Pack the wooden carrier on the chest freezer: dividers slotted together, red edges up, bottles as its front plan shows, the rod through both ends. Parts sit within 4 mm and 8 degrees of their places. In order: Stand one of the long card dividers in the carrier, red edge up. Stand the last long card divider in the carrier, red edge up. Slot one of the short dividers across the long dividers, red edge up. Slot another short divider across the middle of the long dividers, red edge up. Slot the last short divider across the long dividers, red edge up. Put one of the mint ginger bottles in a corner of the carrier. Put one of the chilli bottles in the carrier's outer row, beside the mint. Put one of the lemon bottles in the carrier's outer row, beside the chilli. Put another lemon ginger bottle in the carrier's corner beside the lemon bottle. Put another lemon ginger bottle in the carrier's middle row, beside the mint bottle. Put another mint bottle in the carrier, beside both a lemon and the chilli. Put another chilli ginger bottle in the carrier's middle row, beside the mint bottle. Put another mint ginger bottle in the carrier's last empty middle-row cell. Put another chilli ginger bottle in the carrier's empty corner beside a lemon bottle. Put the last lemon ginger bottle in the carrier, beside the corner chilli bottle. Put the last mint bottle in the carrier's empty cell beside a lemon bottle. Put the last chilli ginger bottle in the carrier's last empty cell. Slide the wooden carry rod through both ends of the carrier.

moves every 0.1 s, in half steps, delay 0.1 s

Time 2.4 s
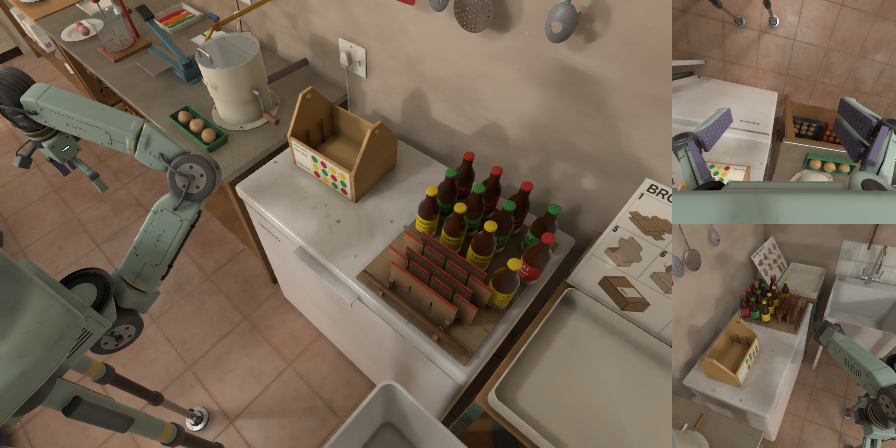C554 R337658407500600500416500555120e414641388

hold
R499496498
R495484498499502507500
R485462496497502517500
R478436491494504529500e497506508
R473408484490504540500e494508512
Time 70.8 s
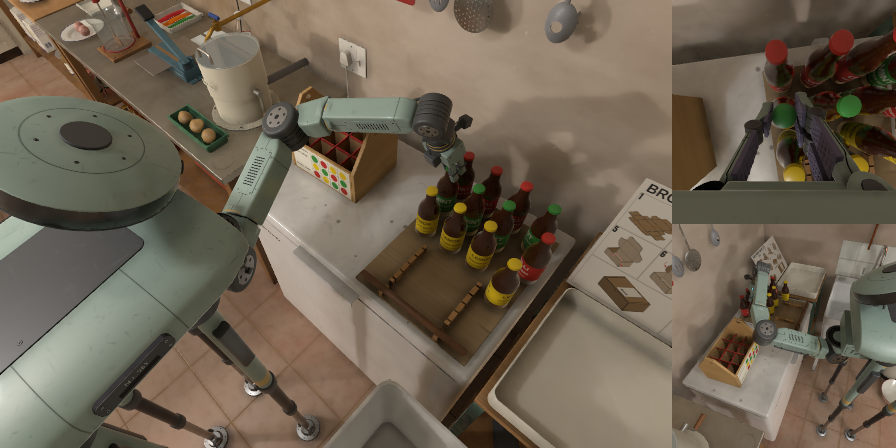C554 R556683423534591525559500420026e455656439

R441432517501506497500
R418438523499508498500
R406442525500510500500
R401438520501510502500e422494517
R402438518501508502500
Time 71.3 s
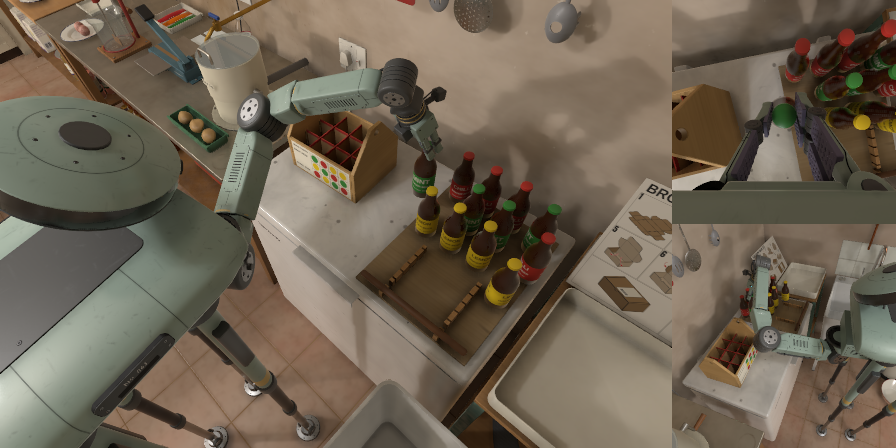C554 R538667428536590523554500416026e441650442

R403440519500508500500
R401440520500510500500
R399440521500510500500
R399442521500510500500
R403446524500510500500e422492495
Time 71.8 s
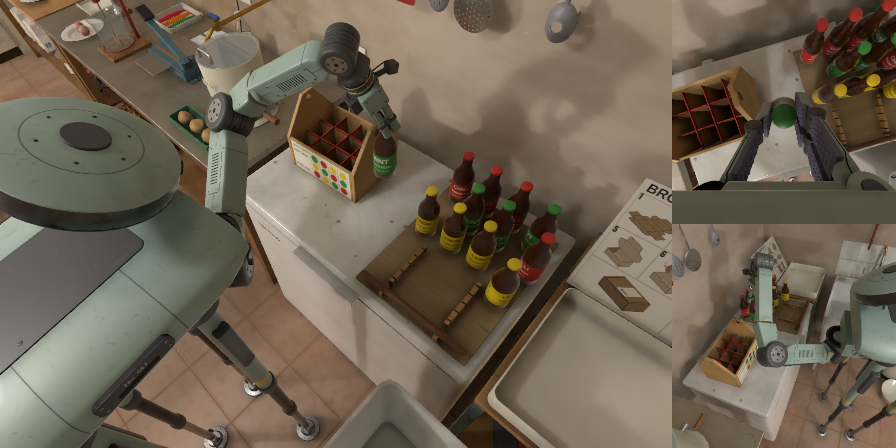C554 R512651433538590520546500411026e421649444

R410454534500510500500e420490489
R418464546500508500500e426496489
R434482567500508500500e431500486
R446498587500510500500e443508492
R458512602500510500500e464526504
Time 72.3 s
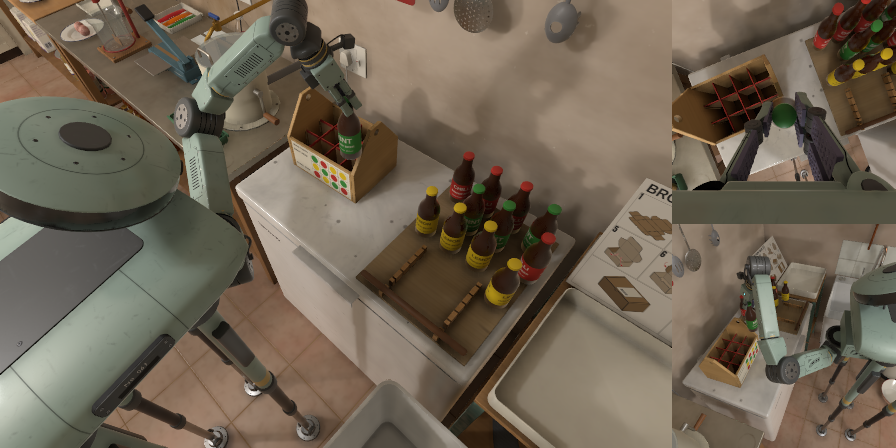C554 R492643446539590517539500408026e402648442

R469522608500510500500e476524505
R480528611500508500500e480512500
R483528610500508500500e493512503
R485528609500508500500
R485530609500508500500
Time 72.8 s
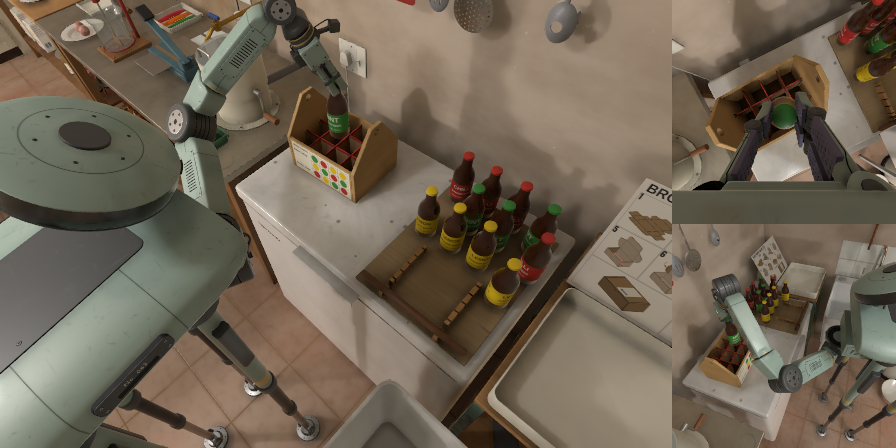C554 R485650474541591513530500405026e395652442

R487526599502508499500
R487524595502508499500
R488520583502508499500
R491518570500506500500
R493514561500504500500
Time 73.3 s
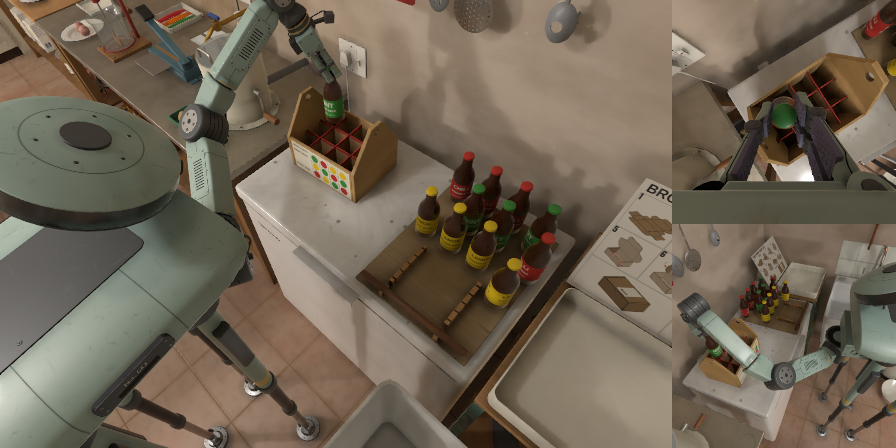C554 R481657499542590510523500403026e401656445

R494510549
R498504528503502501500
R500500509
R502496499
hold
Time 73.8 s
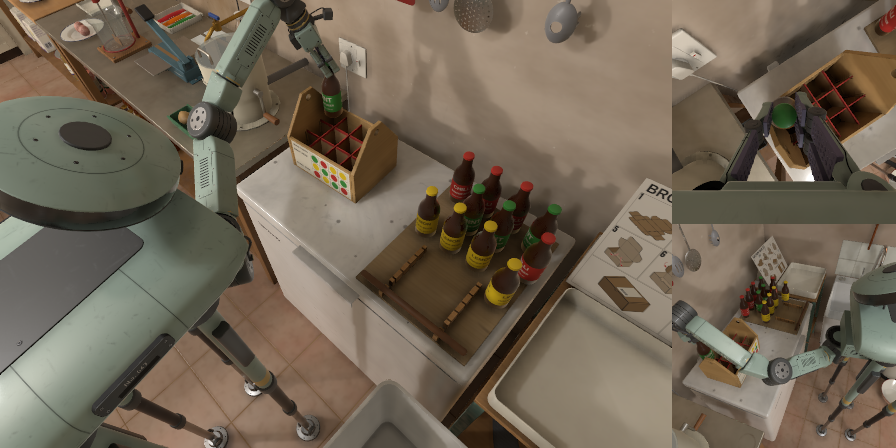C554 R480659507541591509521501402026e406656446

hold
hold
R495500504499500498500
R491504509
R491516509
R496524502
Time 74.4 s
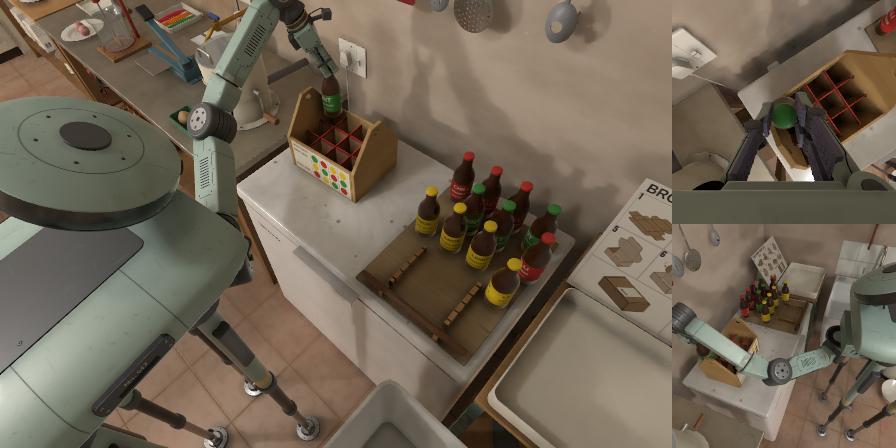C554 R479660509542590509521500402026e406656446

R499528498
R499530498
R500534500
R500544500
R497558499
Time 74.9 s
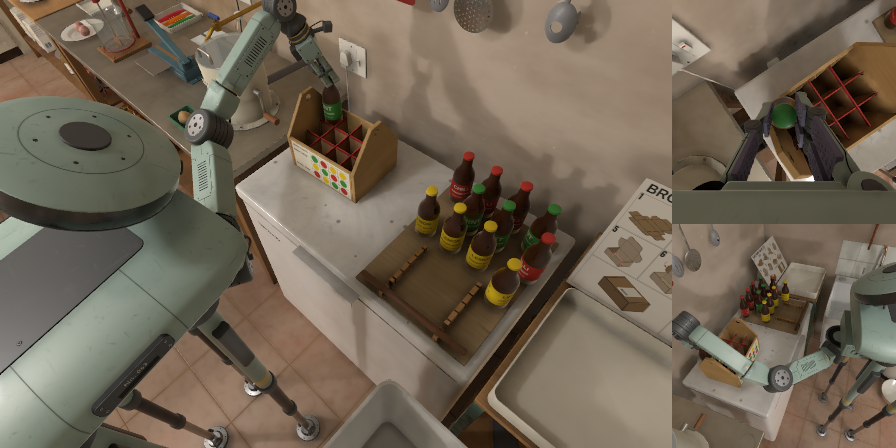C554 R479669509542590509521500402026e402662448

R497574499
R499572498
R500562500
R499546498
R497532499
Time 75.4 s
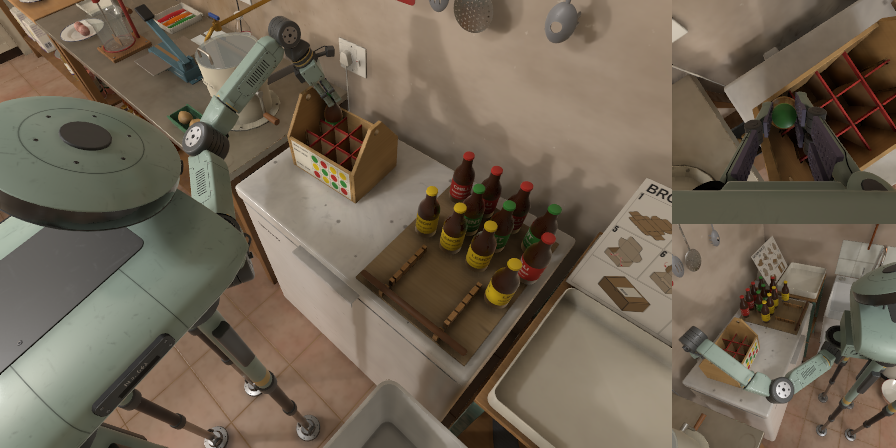C554 R479687509542590509521500402026e396673449

R497514499
R500502500
hold
hold
R500502500500500500511
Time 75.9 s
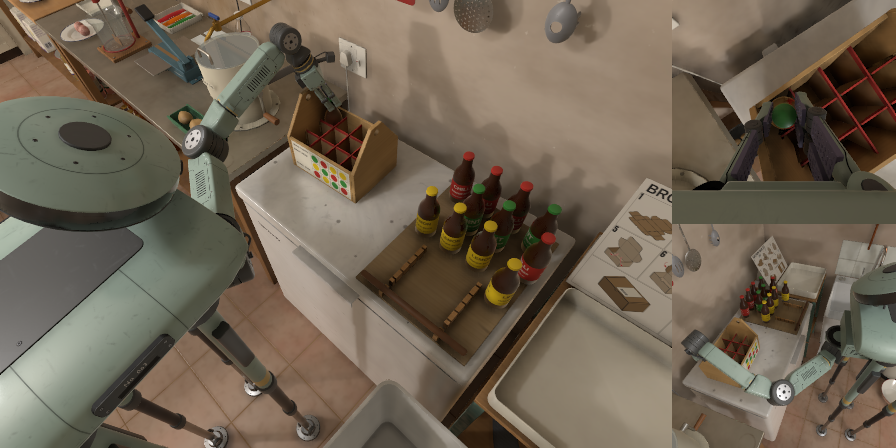C554 R479690509542590509521500402026e394676449

hold
hold
hold
R497486499
R492460497
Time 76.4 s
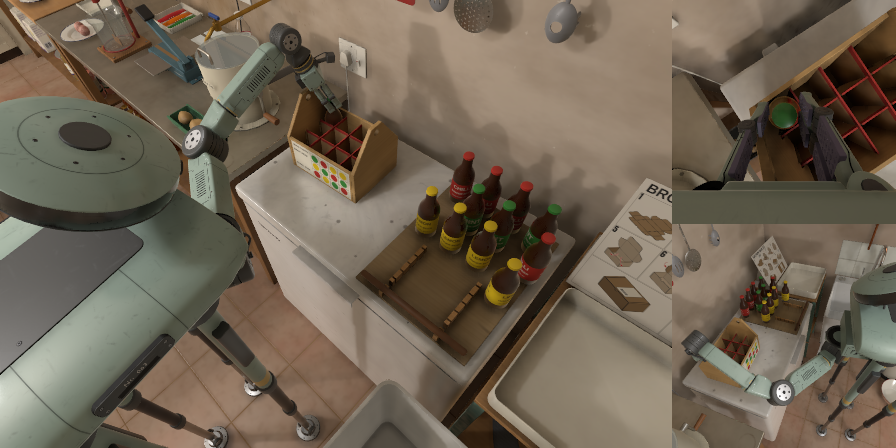C554 R479690509542590509521500402037e394676449

R491444495
R498446492
R517456485500496500500e515480499
R538472473500494500500
R559488457500490500500
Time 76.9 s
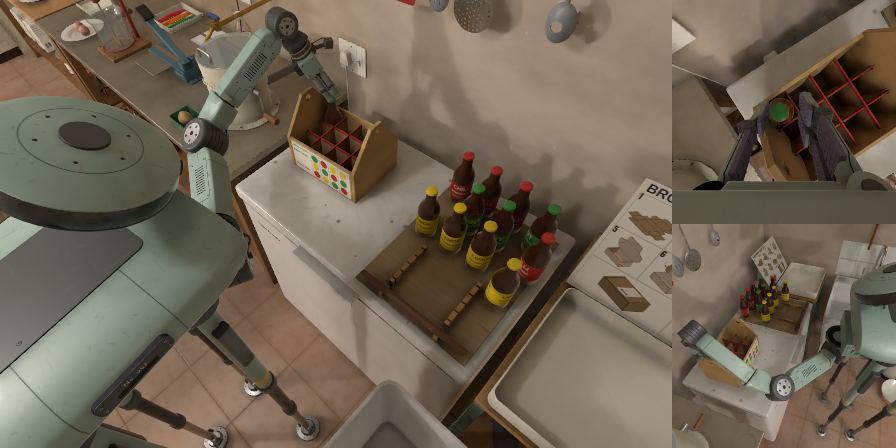C554 R480678506542590510523500403037e397670448

R577496444500488500500
R587498437500486500500
R590496438500486500500
R590496438500486500500
R591496435500488500500
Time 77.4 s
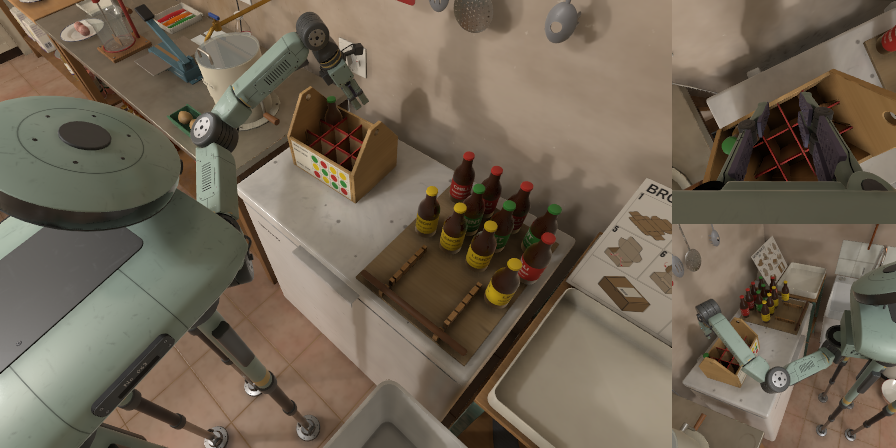C554 R501676491540590515534500406037e404666449

R590500433500488500500
R590498433500486500500e566484500
R590500433499486498508
R588500434499486498500
R589500431500486500500
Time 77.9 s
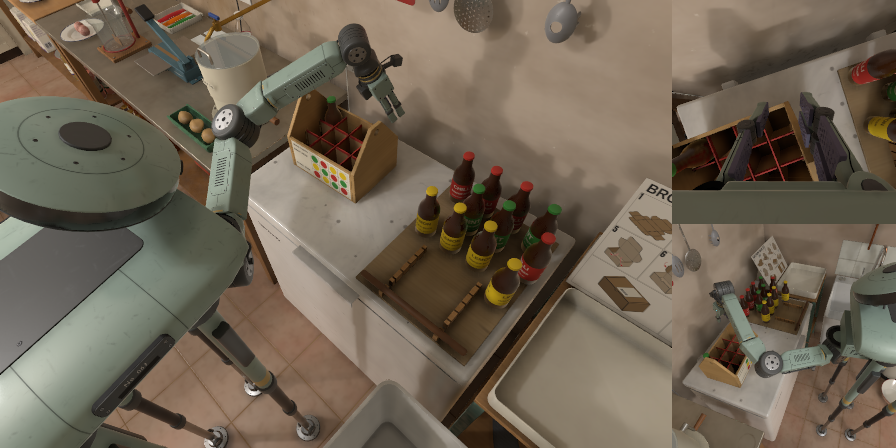C554 R525676474538590519545500411042e420662449

R588500429500486500500
R588500429500486500500
R587500432500486500500
R589500431500486500500
R587502432500486500500
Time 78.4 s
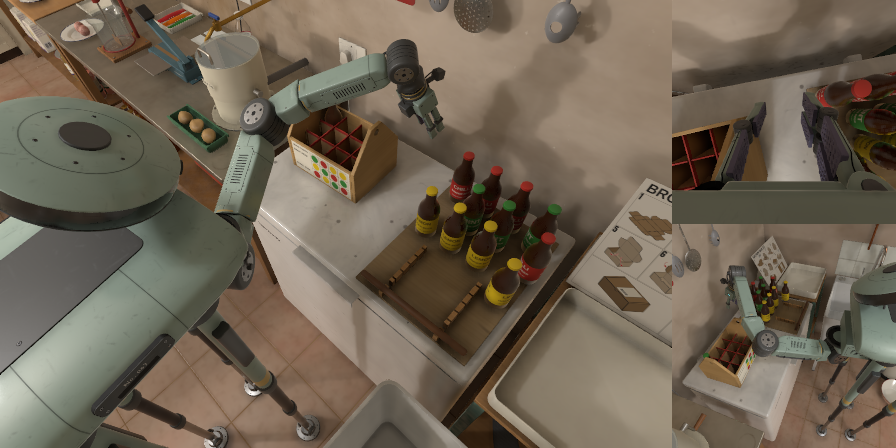C554 R548676455535591524556500417046e441655444

R587502432500488500500
R584500434499488498500
R569502445499490498500
R550510461502492499500
R529514477
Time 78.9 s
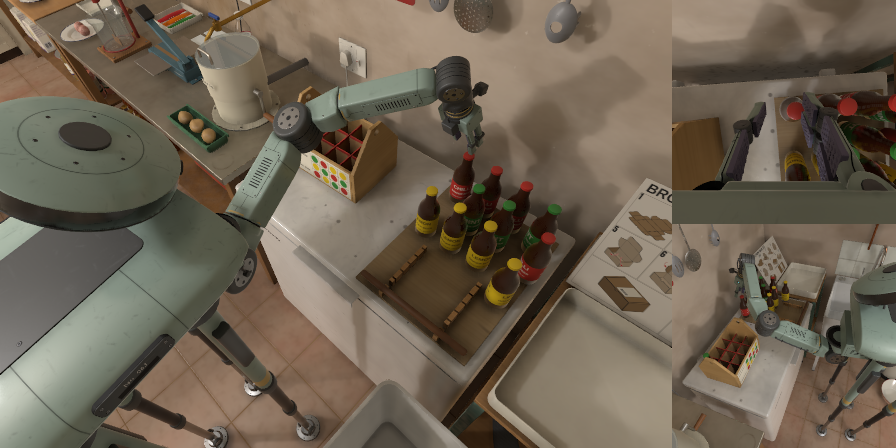C554 R568677439531591527565500424045e463652432

R511508490499498498500
hold
hold
hold
R498516501
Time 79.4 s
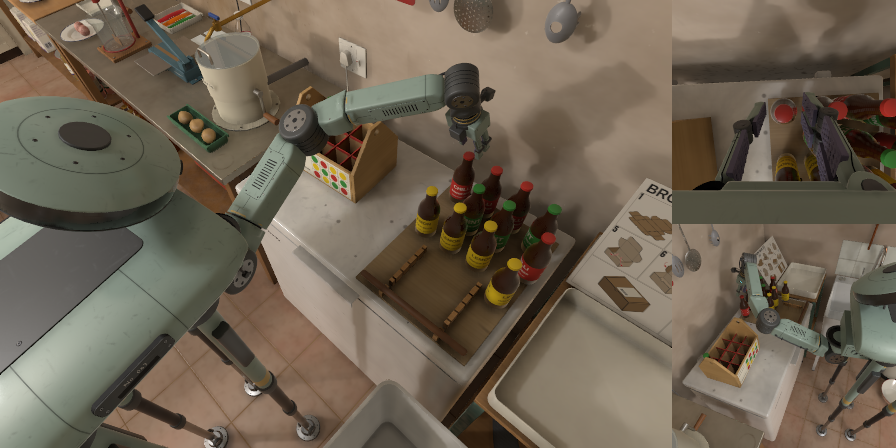C554 R571678437532591528566500425045e466652430

R498532501e497522512
R499542503
R500540500
R499534498
R500526500
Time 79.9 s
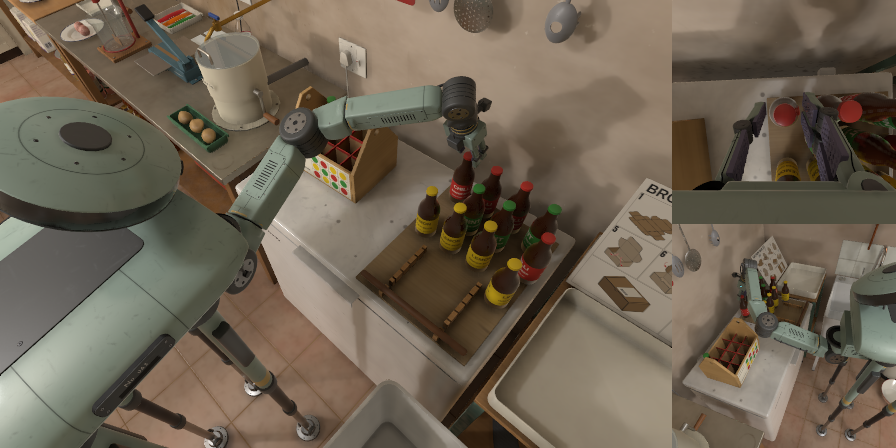C554 R570687437532591528566500425045e466656433

R501516502
hold
hold
R500500500500500500460
R500500500500500500460
R500500500501500502460
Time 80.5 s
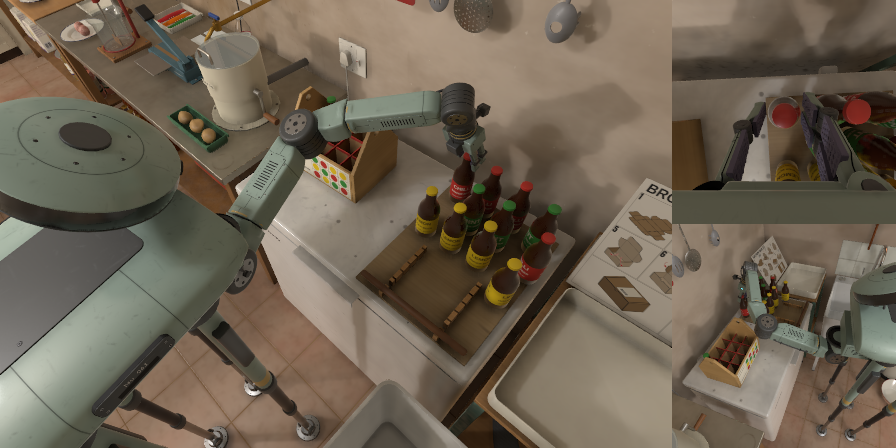C554 R571689437532591528566500425045e465658434

R500500500501500502460
hold
hold
hold
hold
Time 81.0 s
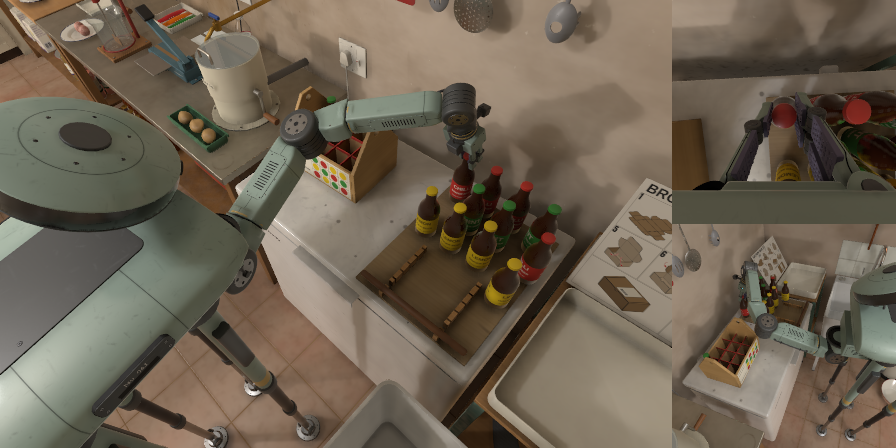C554 R571689437531591528566500425027e466658434

hold
hold
hold
hold
R498476501
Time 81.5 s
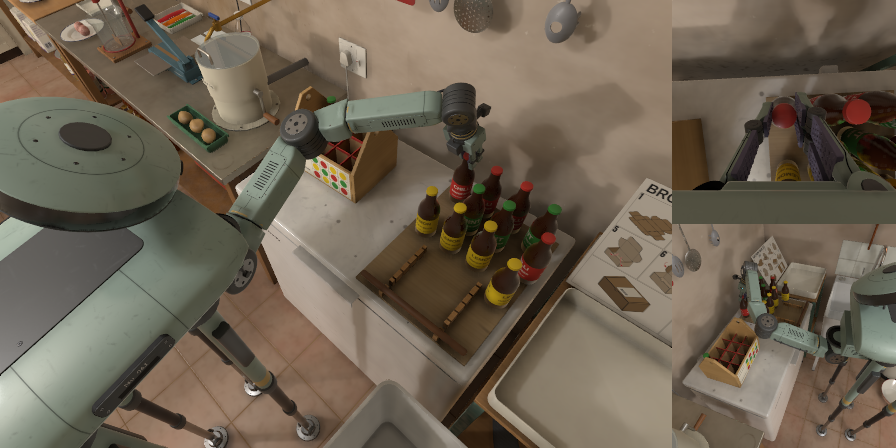C554 R571689437531591528566500425026e466658434

R496450500
R483428497
R464422495
R437430499
R414440501
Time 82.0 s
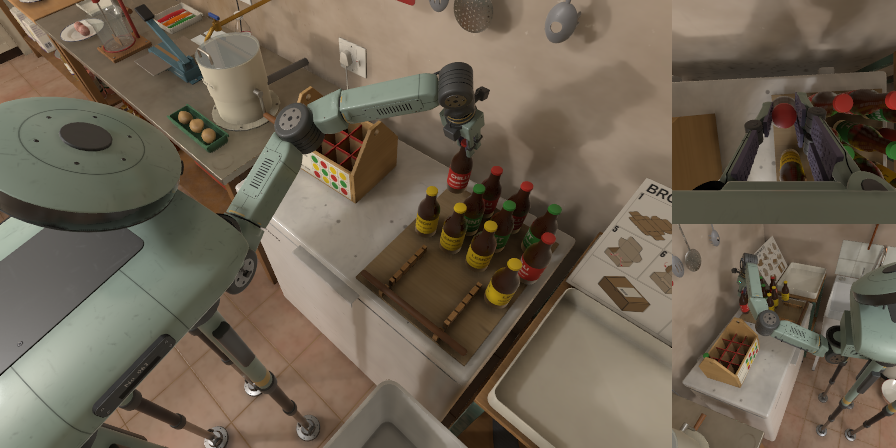C554 R565676437531591528566500425026e464652432

R402442502
R399438501
R401438501
R399438501e427482515
R396438500e424484512
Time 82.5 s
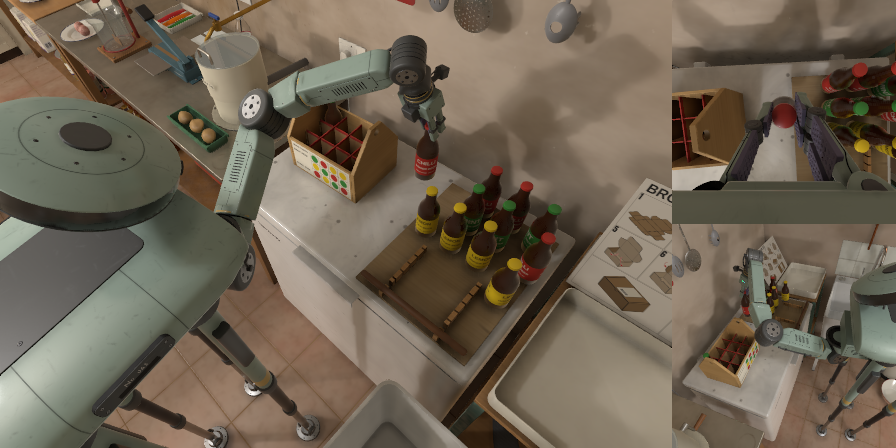C554 R540660438531591528566500425026e443644438

R398440500
R400442499500498500500
R398440500
R394442506
R397446516
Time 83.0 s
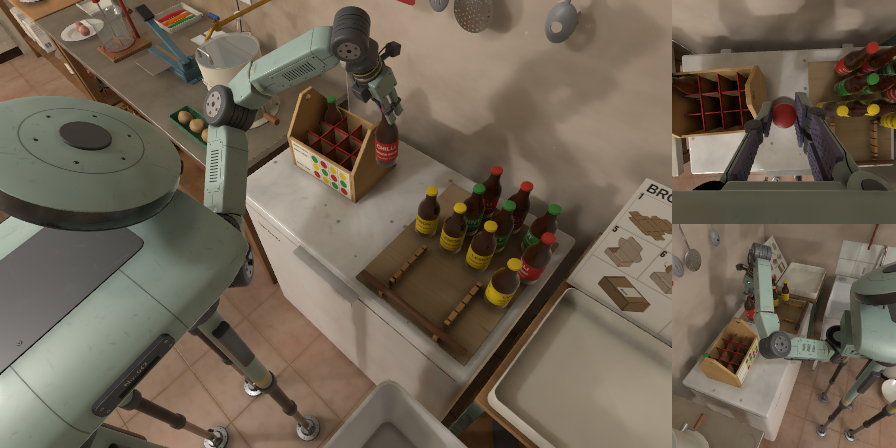C554 R513645438531591528567500426026e423640439

R406460531
R422476546e447516505
R440496564e453524509
R458512580e449514500
R476526595e461514501
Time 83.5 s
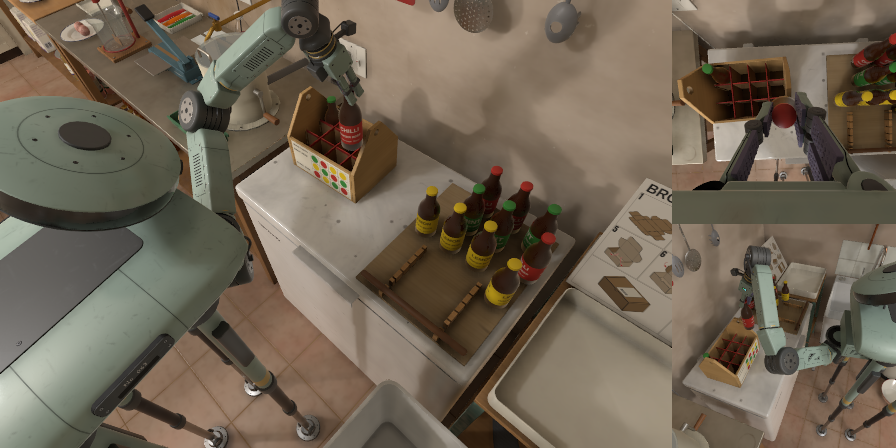C554 R493639449531591528567500425026e407642440

R487536603e480526509
R494544609
R496546608
R499540600
R500536589
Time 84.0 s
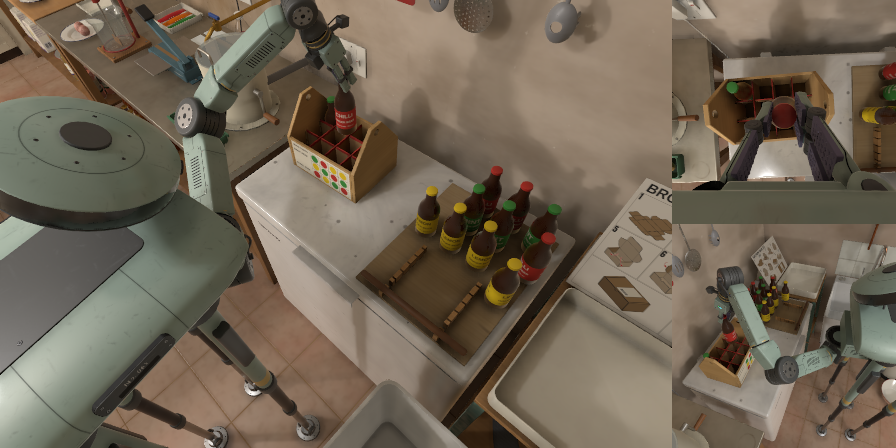C554 R490650477531591528567500426026e402649442

R502532579
R500530571
R500524560
R500518547
R501508526
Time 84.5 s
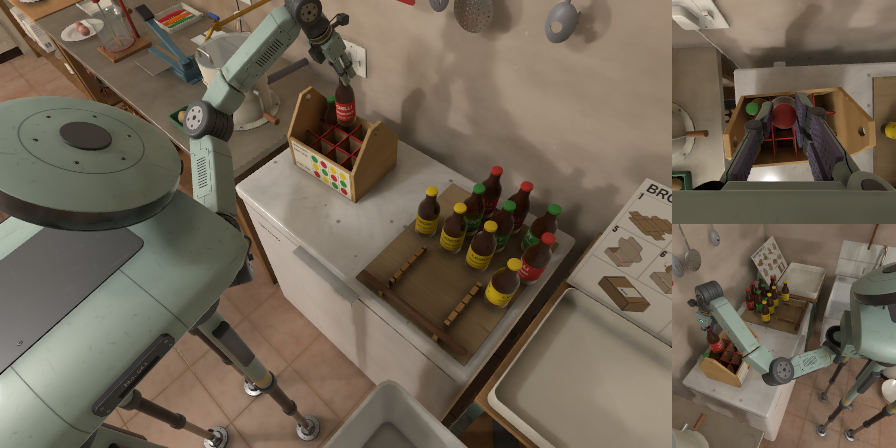C554 R490658496531591528567500426026e405654445

R500502509
hold
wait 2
R502500499
R502504499
R502514499
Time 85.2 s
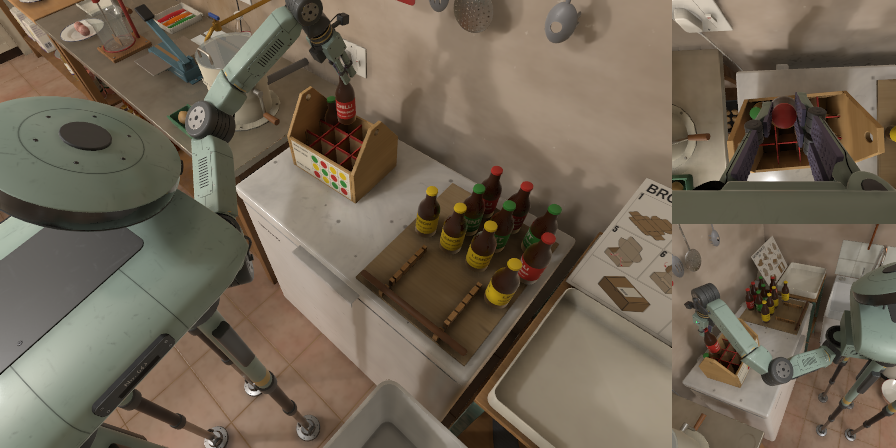C554 R490659498531591528567500426026e406655446

R500524500
R500530500
R499530498
R499534498
R499542498
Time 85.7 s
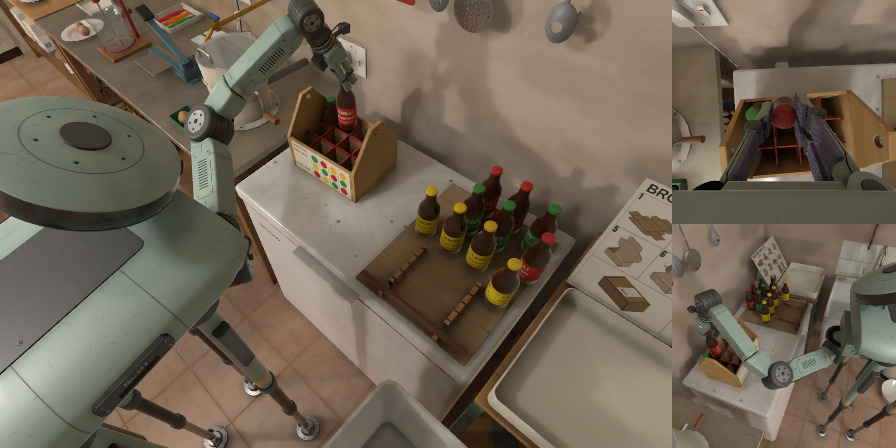C554 R491666498531591528567500426026e403659447

R500560500
R497574499e480550509
R499572498
R499562498
R500546500
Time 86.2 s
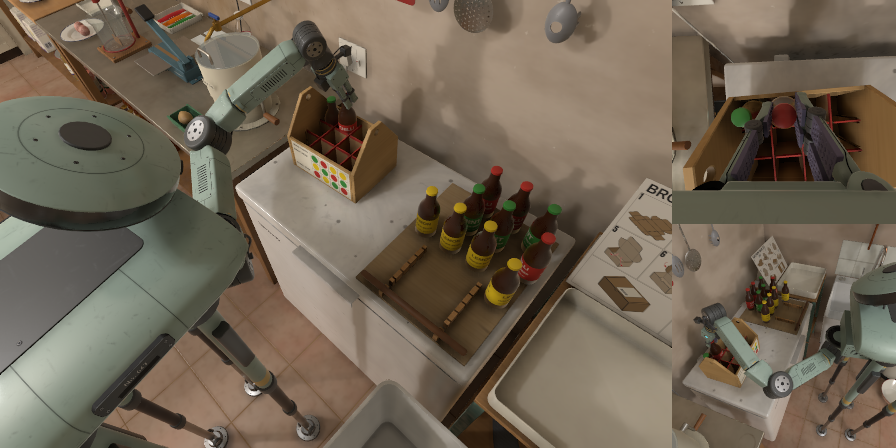C554 R491682498531591529567500426026e398669449

R500532500
R499514498
hold
hold
R498500501498500501500
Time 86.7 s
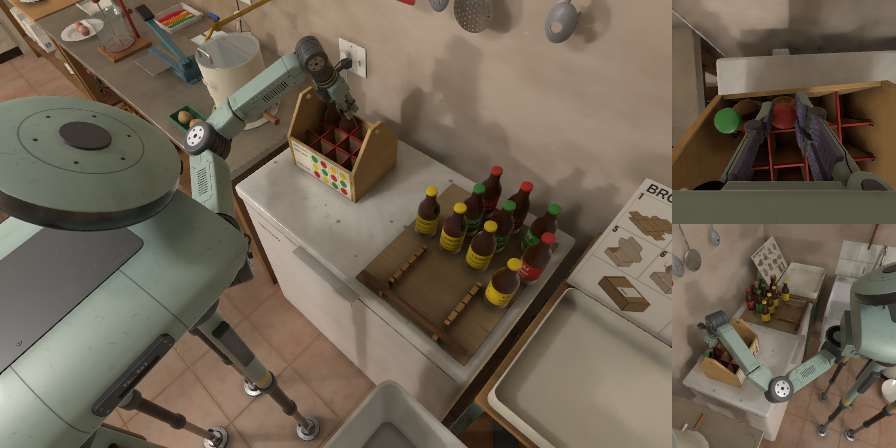C554 R491690498531591529567500426026e396674449

hold
R500502500498500501511
hold
hold
hold
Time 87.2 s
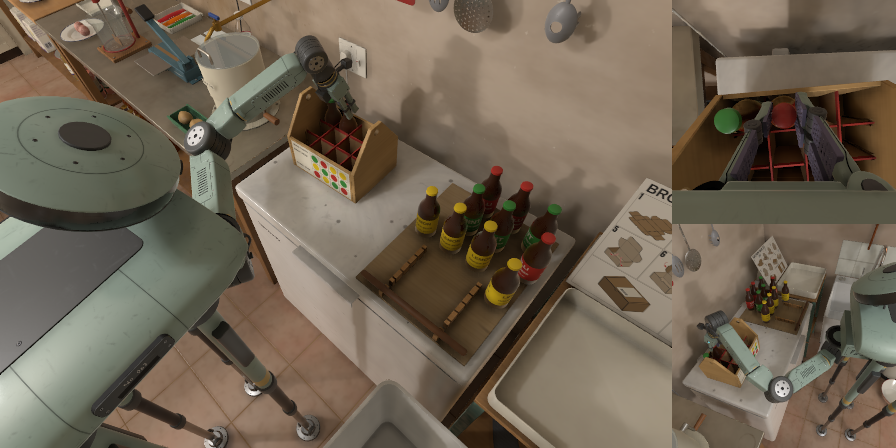C554 R491690498531591528567500426030e397674449

hold
hold
R499494498
R496474495502500499500
R494450492
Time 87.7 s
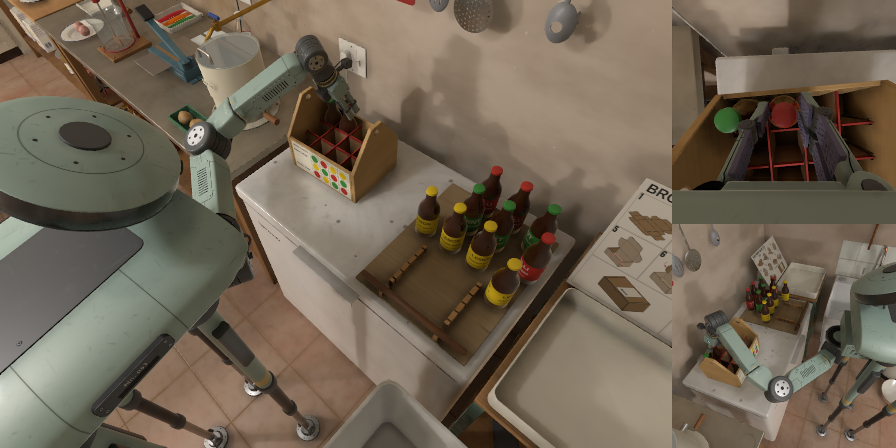C554 R491689498531591528567500426037e397673449

R497440488
R505442482
R520452464500498500500
R535462444500496500500
R546464425500496500500
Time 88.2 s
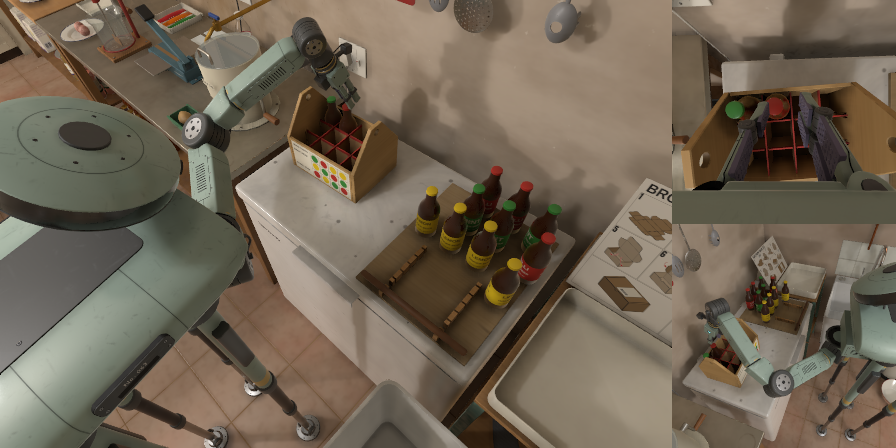C554 R492675492531591529568500426037e399665448

R551460416500496500500
R554462413500496500500
R555468410498496501500e549468497
R556480407498496501500
R555494410500494500508
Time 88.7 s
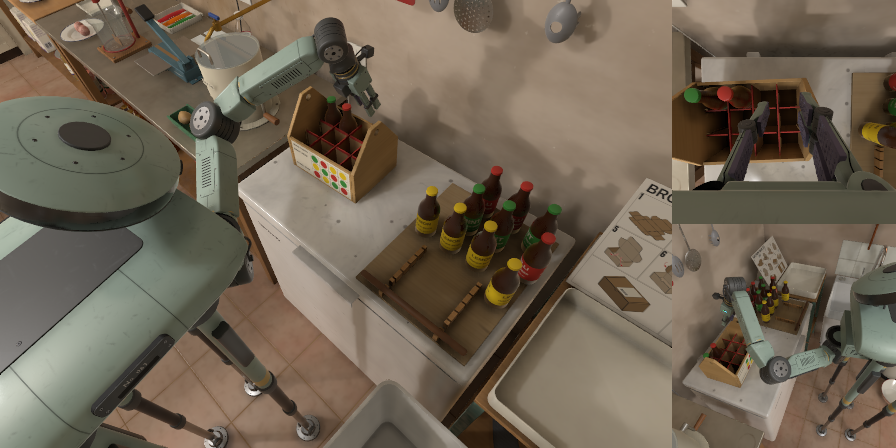C554 R506666469530591530570500429037e408656447

R557504406500494500500
R558512408500496500500
R557518406500496500500
R556518407500496500500e562486491
R555518410497496499500
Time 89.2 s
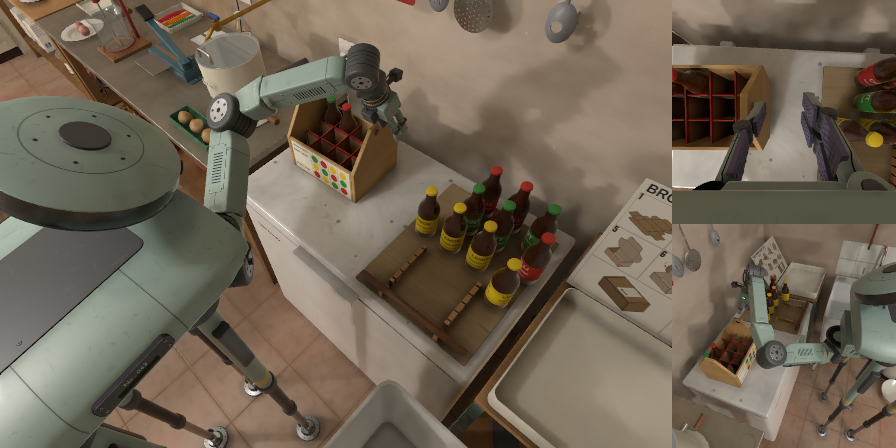C554 R521668445528590532574501433045e421650445

R557520409497496499500
R556522407500494500500
R556522407
R555520410500496500500
R552518418499496498500
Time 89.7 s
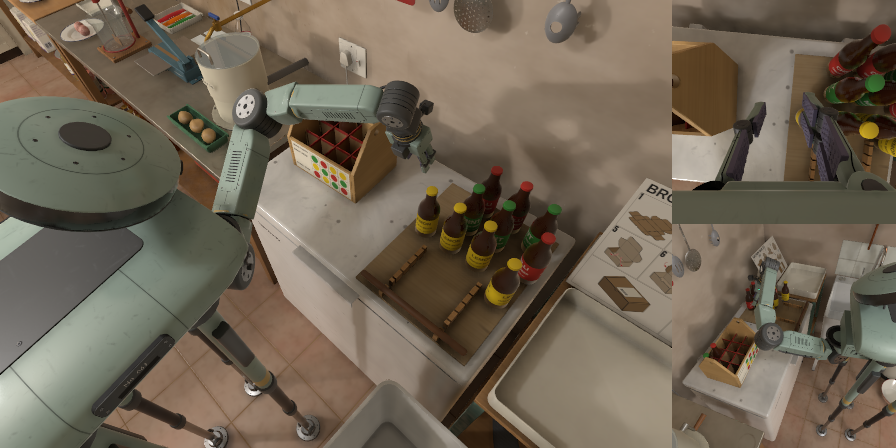C554 R535674421527591533577501436045e439645440

R538518440499496498500e553500481
R523520460
R511516481
hold
R500500500
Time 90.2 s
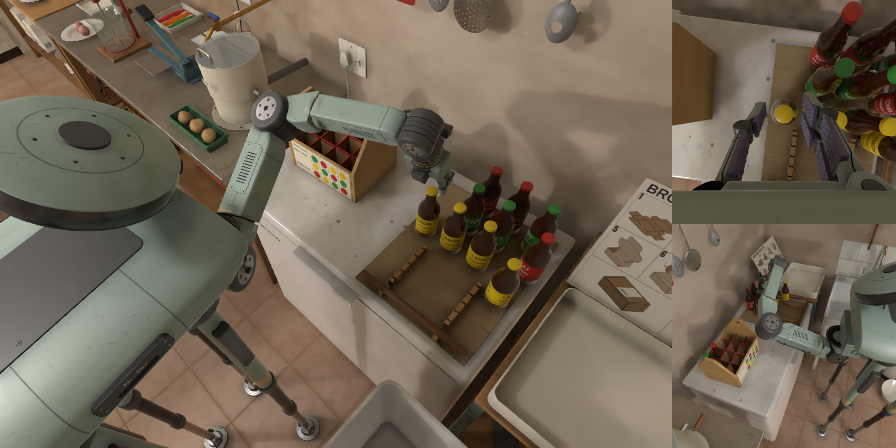C554 R543678409526591534578500438045e452644435

hold
R500502500
R500516500
R498530501
R498540501
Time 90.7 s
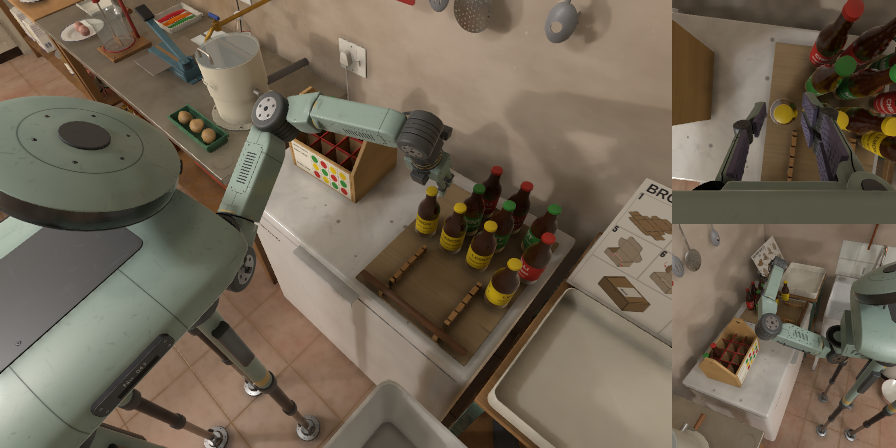C554 R542680409526591533578500438045e452645435

R498540501
R500536500
R500526500
R500514500
hold
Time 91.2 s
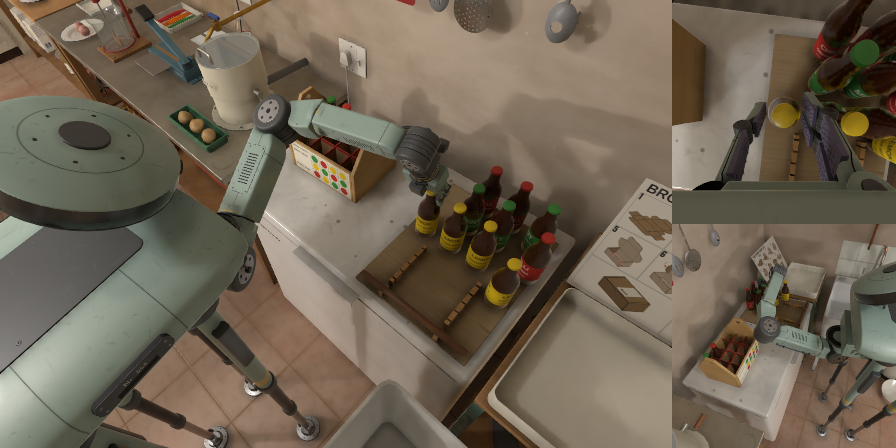C554 R542689409526591533578500438045e452649437

hold
R500500500500500500460
R500500500500500500460
R500500500500500500460
R500500500500500500460
hold
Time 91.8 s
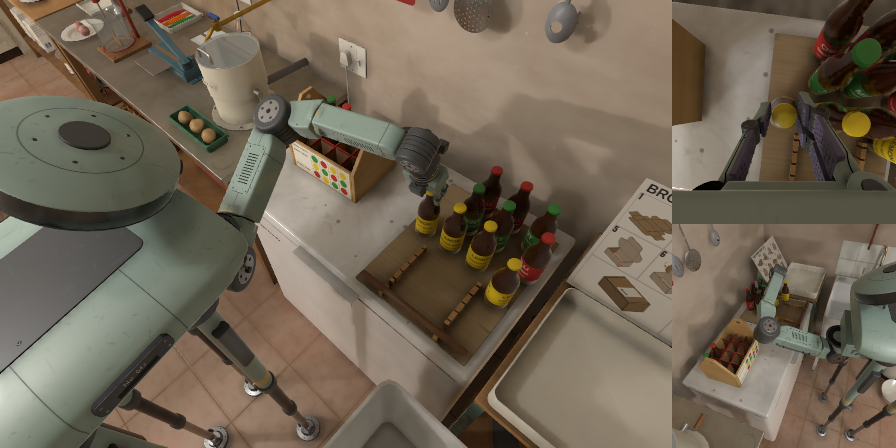C554 R542689409526591533578500438028e452649437

hold
hold
hold
hold
hold
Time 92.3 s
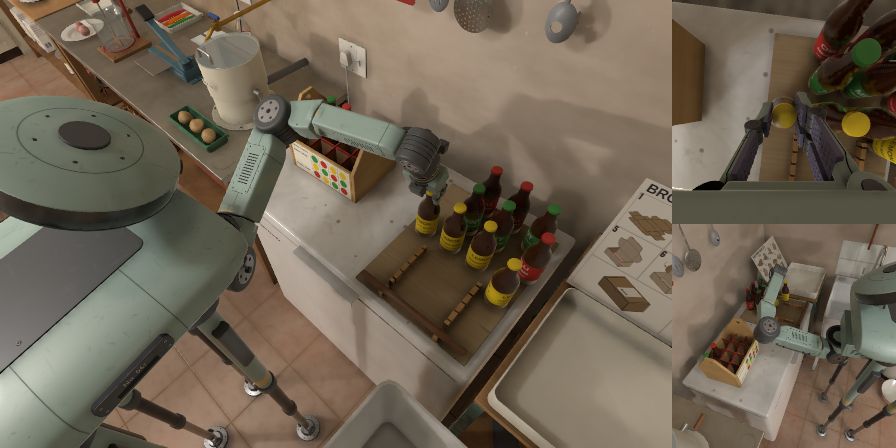C554 R542689409526591533578500438026e452649437

hold
hold
R500476500
R496452502
R487432506
R471428514
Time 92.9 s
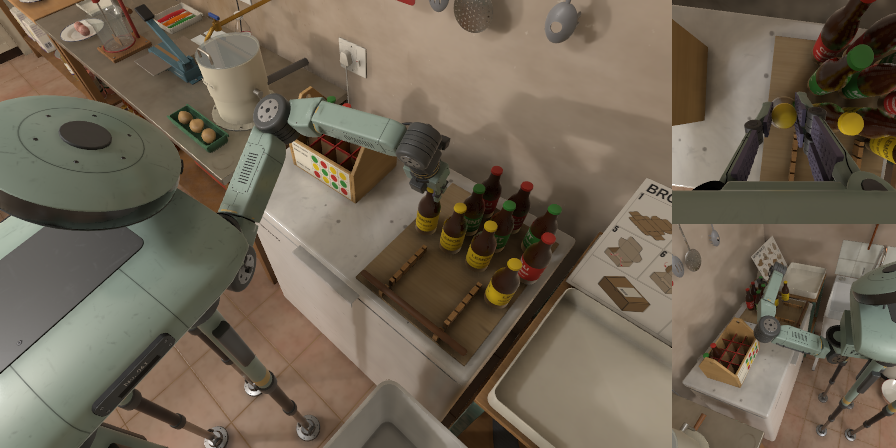C554 R542685409526591533578500438026e451647436

R448434527
R429442538e433492516
R417444544
R412440548
R410440547
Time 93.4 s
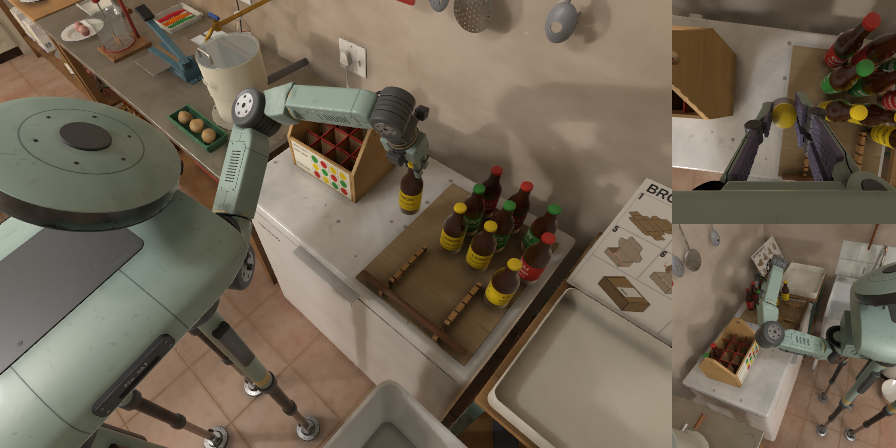C554 R528669417527591533578500438026e438643439

R410442547
R409442550500498500500e424504507
R410444549e430508507
R412446553e427504499
R416450557e415488485
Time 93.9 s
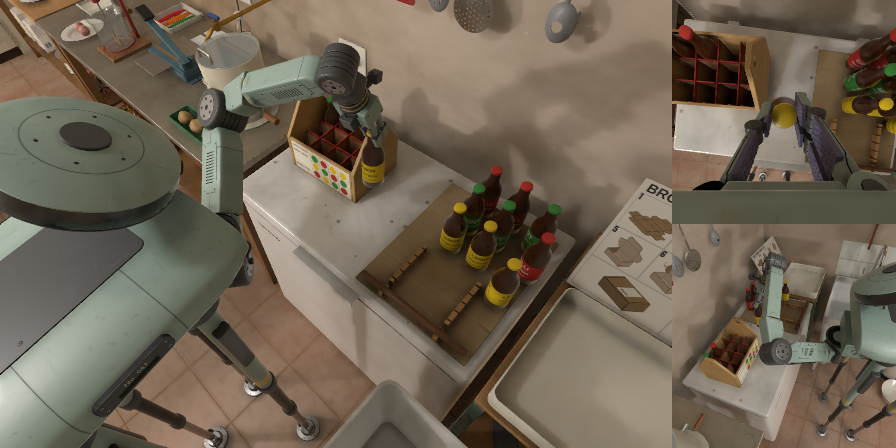C554 R505654429527591533578500438026e417643441

R431462564e424490485
R447476571
R474494585
R495510593
R517522601
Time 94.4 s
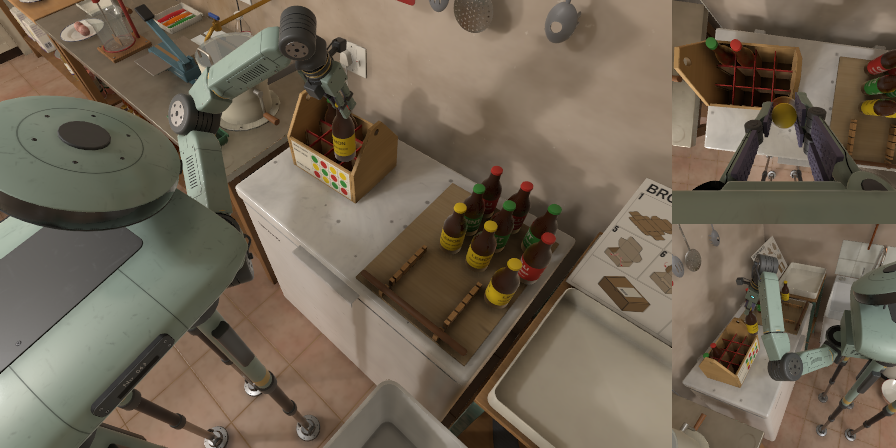C554 R489646447526591533578500438026e401644440

R532530600
R539534601
R540532594
R535526583
R530522568e535518512
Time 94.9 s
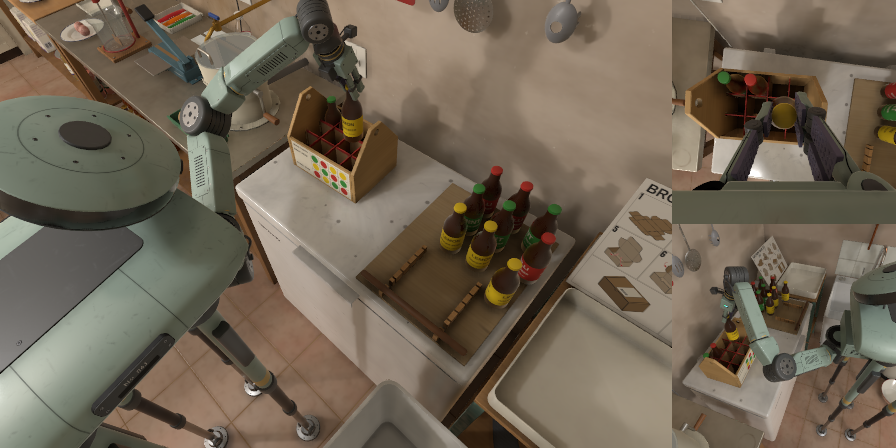C554 R496654473526591533579500438026e406649444

R527518556
R522514547
R513506527
hold
hold
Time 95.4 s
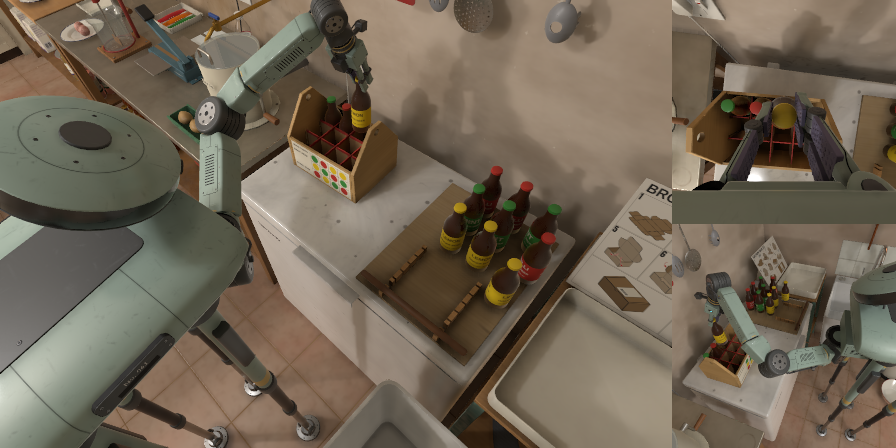C554 R502659487526591533579500438026e413652446

hold
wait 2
R502500499
R502506499
R502516499
R499524498
